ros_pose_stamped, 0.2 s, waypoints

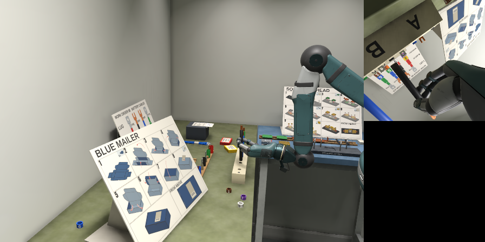R 568 -20 954, 80 -57 20, 59 81 -1, 8, tips 14 35 124, 25 58 126, 6 58 125. Base. Camera 303 1157 1339, 40 -88 -25, -91 -41 0
pose: {position: {x: 0.5678, y: -0.0197, z: 0.9544}, orientation: {x: 0.190, y: 0.603, z: -0.243, w: 0.736}}
gripper: {position: 0.0082}
thumb: {thumb_x: 0.0142, thumb_y: 0.0348, thumb_z: 0.1244}
index: {index_x: 0.0248, index_y: 0.0583, index_z: 0.1256}
middle: {middle_x: 0.0063, middle_y: 0.0577, middle_z: 0.1255}
base: {forward: 0.0000, left: 0.0000, turn_left: 0.000}

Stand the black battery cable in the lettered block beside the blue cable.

pose: {position: {x: 0.5675, y: -0.0192, z: 0.9516}, orientation: {x: 0.186, y: 0.593, z: -0.246, w: 0.744}}
gripper: {position: 0.0000}
thumb: {thumb_x: 0.0162, thumb_y: 0.0437, thumb_z: 0.1221}
index: {index_x: 0.0230, index_y: 0.0538, index_z: 0.1241}
middle: {middle_x: 0.0060, middle_y: 0.0537, middle_z: 0.1238}
